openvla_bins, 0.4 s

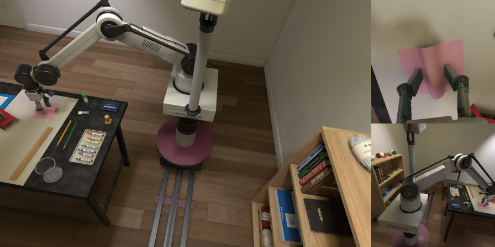R -797 -84 1256, -9 62 78, -1 78 -62, 46. Base. Camera 1020, 9 -61 -79

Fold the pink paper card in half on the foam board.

129 124 123 128 128 128 73 128 128 128
